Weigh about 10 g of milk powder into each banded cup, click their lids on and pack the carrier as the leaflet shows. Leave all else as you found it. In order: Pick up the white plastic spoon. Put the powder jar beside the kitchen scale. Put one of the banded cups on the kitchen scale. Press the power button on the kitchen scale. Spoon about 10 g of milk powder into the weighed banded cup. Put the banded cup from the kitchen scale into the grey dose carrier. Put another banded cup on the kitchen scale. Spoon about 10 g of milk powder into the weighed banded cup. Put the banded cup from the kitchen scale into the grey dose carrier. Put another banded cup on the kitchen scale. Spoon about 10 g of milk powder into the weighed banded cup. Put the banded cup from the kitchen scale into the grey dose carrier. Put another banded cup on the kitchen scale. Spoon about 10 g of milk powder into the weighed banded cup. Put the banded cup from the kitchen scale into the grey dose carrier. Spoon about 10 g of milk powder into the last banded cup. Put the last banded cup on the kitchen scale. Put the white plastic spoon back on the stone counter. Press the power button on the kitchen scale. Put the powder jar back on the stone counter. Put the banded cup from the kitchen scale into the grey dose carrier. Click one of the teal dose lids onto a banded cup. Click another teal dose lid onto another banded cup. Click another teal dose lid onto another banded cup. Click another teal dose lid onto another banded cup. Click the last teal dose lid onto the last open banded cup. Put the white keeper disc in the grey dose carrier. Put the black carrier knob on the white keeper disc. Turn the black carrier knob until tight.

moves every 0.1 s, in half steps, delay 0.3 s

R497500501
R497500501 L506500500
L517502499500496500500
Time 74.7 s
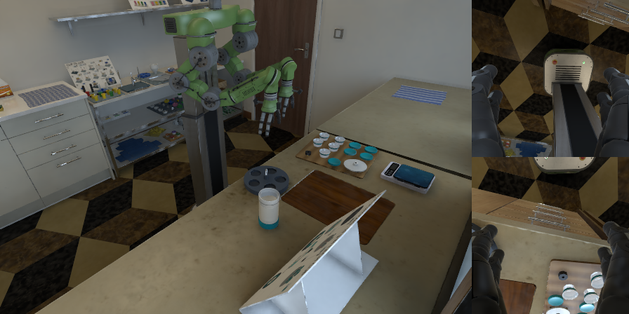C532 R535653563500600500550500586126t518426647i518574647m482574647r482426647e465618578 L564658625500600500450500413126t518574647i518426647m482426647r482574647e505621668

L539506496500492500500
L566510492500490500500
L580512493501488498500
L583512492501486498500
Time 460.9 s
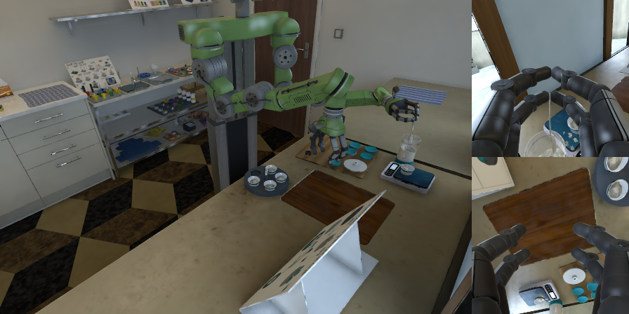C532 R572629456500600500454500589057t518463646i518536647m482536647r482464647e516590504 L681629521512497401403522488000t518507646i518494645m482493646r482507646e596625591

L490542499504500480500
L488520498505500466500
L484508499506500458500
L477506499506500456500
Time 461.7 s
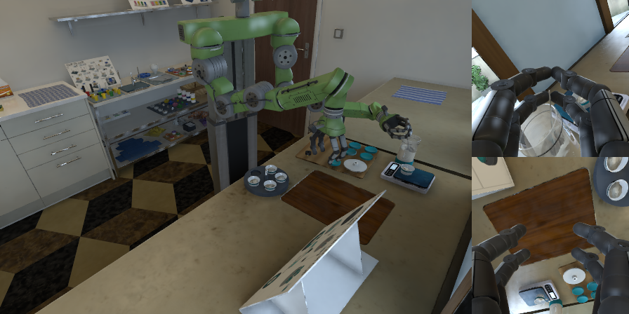C532 R572629456500600500454500589057t518463646i518536647m482536647r482464647e516590504 L676644520511497401419558490000t518507646i518494645m482493646r482507646e593632591

L460490499506500456500
L456502498507500448500
L458498499507502448500
L463484498506504451500
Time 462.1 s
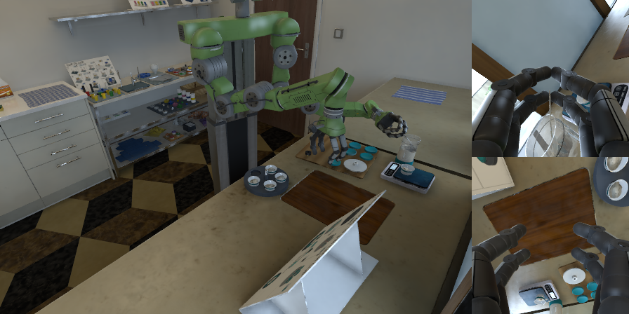C532 R572629456500600500454500589057t518463646i518536647m482536647r482464647e516590504 L669642520511498401441580492000t518507646i518494645m482493646r482507646e585635591

L463476484503508465500
L463478466503516480500
L463496454501524492500
L464522450499528502500
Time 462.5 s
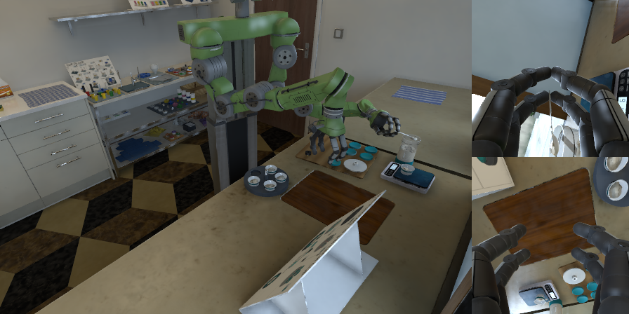C532 R572629456500600500454500589057t518463646i518536647m482536647r482464647e516590504 L661640518508499400472596497000t518507646i518494645m482493646r482507646e579638591

L460544455500528506500
L457556465500528506500
L457558471500528506500
L463550473502526507500
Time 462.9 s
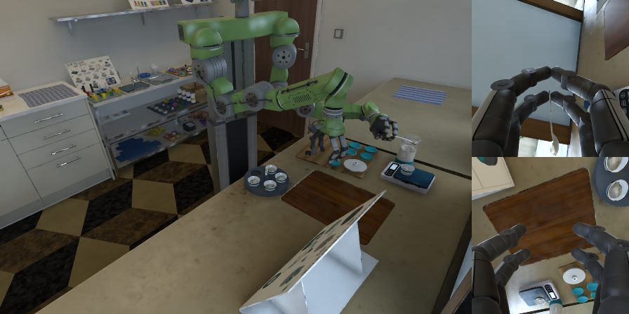C532 R572629456500600500454500589057t518463646i518536647m482536647r482464647e516590504 L652644508489499401473596502000t518507646i518494645m482493646r482507646e584638588

L481522481505516516500
L501492490508508528500
L510472495510502533500
L513464498509500535500
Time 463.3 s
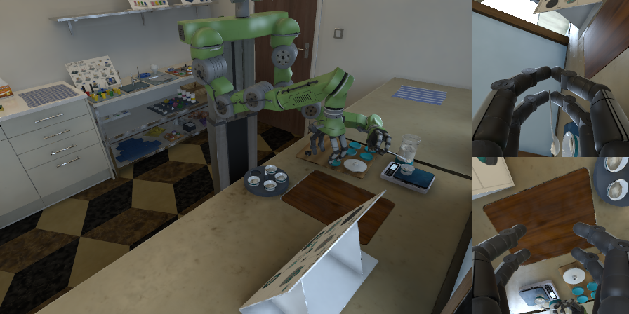C532 R572629456500600500454500589057t518463646i518536647m482536647r482464647e516590504 L645654502472498404466594508000t518507646i518494645m482493646r482507646e590638584

L514466496509500535500
L516468495510500533500
L516472495509500530500
L514478496506500525500
